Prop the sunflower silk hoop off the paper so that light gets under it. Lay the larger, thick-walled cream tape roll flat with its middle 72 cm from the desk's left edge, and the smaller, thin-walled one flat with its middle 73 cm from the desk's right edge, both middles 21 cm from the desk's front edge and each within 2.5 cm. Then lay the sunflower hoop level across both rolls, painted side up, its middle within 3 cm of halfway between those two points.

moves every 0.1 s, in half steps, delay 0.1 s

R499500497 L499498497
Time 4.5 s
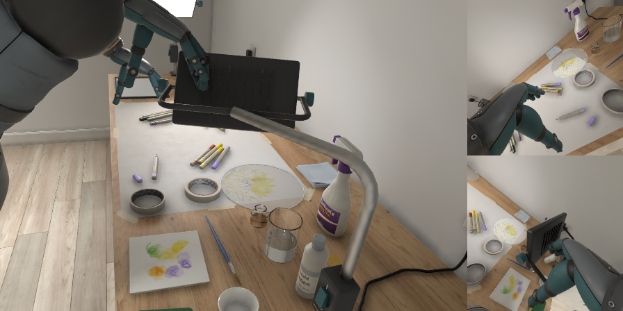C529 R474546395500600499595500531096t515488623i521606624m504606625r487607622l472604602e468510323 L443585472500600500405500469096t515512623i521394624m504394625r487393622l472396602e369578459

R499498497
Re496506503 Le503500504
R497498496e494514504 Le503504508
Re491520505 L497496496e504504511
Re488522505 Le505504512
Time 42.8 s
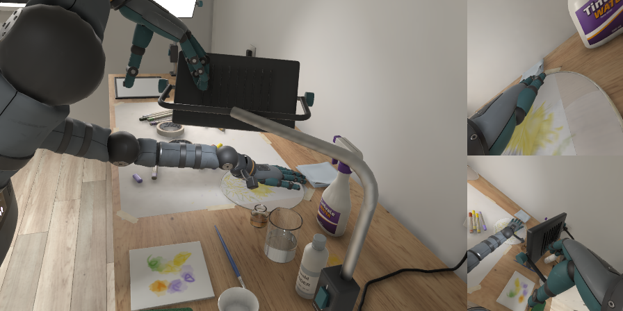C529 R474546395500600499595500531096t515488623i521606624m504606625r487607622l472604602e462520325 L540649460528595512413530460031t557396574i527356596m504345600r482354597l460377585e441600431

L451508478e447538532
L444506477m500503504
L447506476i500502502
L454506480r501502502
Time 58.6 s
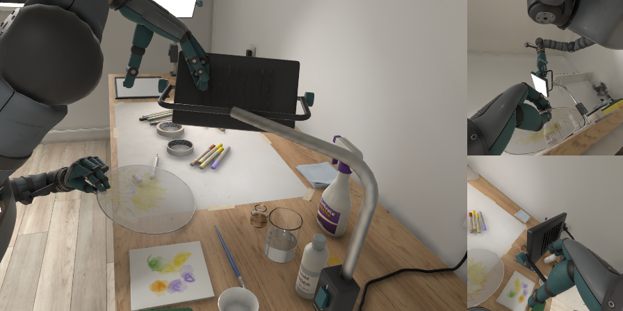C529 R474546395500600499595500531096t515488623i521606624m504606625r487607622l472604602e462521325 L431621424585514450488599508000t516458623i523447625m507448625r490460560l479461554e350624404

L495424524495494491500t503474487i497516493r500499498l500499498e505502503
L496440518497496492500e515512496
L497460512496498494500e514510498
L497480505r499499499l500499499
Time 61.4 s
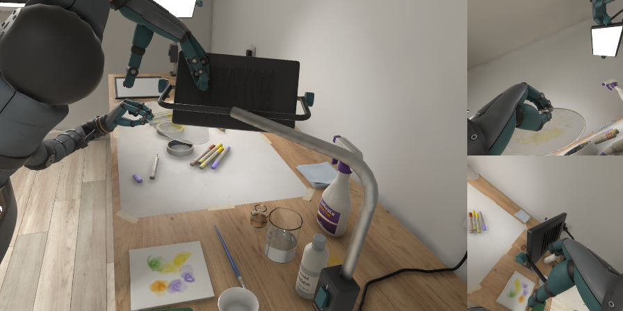C529 R474546396500600499595500531096t515488623i521606624m504606625r487607622l472604602e462521325 L441613504599517497483599500000t516458623i526447625m507447625r490457556l478458550e381618447

L489528495500500527500
L491524496501500525500
L493518497501500521500
L495512496500500513500
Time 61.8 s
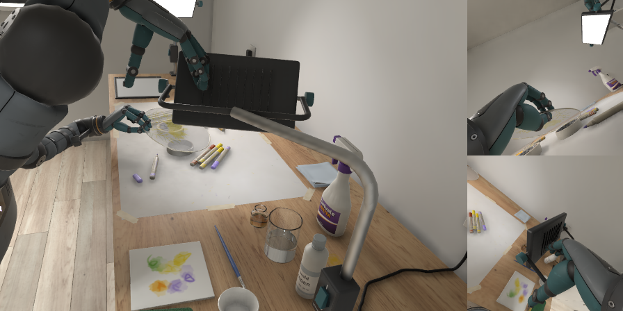C529 R474546395500600499595500531096t515488623i521606624m504606625r487607622l472604602e462521325 L439621504593536497464593501000t516459624i527449624m507447625r490457556l478458550e376617446

L497504496501500507500
L497500496t504472486i493513494
hold
hold
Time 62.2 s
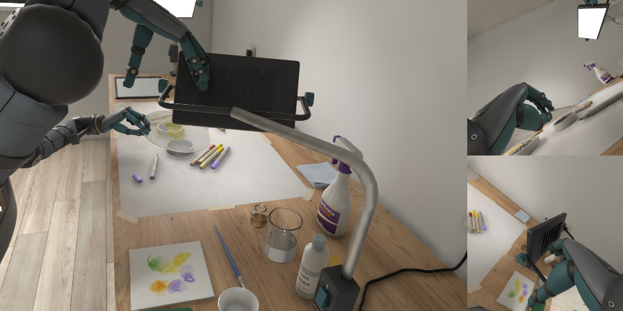C529 R474546396500600499595500531096t515488623i521606624m504606625r487607622l472604602e462521325 L438623504591542497458591502000t516460624i528450624m507448625r490457556l478458550e374616446

hold
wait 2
L500496496
Lt505471486i492513494m498513493
L499498497
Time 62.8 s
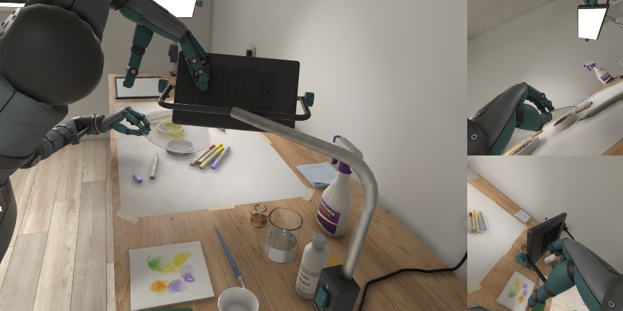C529 R474546396500600499595500531096t515488623i521606624m504606625r487607622l472604602e462521325 L438623504591542497458591502000t516460624i527450624m507448625r490457556l478458550e374617446

hold
hold
L499502497501500507500t503485494i499508497m499506497
L497508496501500516500t499500500i501500500m500499500
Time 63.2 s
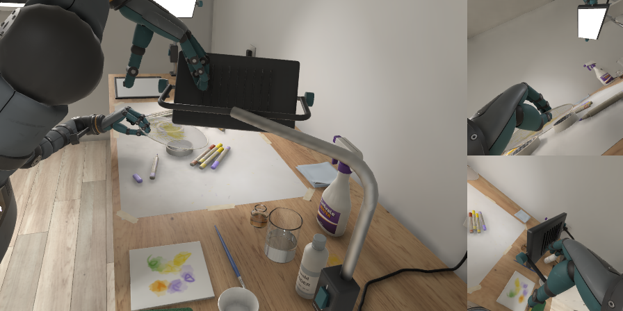C529 R474546396500600499595500531096t515488623i521606624m504606625r487607622l472604602e462521325 L438623504590543497457590502000t516459624i521448625m507449625r490457556l478458550e374617446

L497512496500500522500t500501500i501499500
L497516496501500525500t500501500i501499500m500498500e475486506
L497516496501500525500t500500499i500498500m500498500
L497514496500500527500t500500499i500498500m500498500
